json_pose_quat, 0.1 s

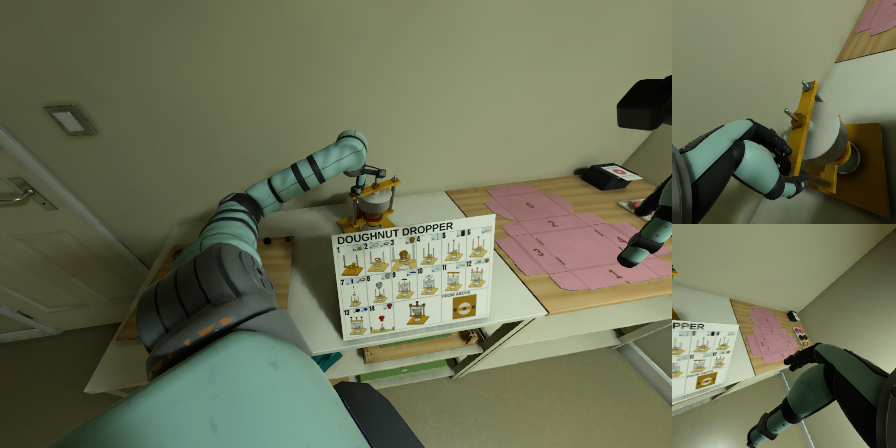R 407 11 482, 0 0 -100, 100 0 0, 81, tips 13 -10 103, 18 89 104, 3 90 105. L 474 494 243, 0 0 -100, -78 -62 0, 35, tips 12 -17 104, 18 -60 105, 3 -69 106. Base. Head 52 41. Camera 73 71 654, 42 59 -69, 79 -61 -4
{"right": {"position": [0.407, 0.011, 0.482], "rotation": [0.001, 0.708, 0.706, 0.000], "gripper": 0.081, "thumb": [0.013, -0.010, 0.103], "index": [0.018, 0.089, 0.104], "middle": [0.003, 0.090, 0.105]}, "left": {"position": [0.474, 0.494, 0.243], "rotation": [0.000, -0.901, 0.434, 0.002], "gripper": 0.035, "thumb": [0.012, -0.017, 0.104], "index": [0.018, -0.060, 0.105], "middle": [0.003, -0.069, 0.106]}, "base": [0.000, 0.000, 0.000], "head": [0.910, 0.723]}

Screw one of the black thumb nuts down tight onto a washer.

{"right": {"position": [0.406, 0.009, 0.482], "rotation": [0.001, 0.708, 0.706, 0.001]}, "left": {"position": [0.484, 0.496, 0.244], "rotation": [-0.001, -0.900, 0.437, 0.002], "gripper": 0.029, "index": [0.019, -0.060, 0.105], "middle": [0.004, -0.058, 0.104]}}
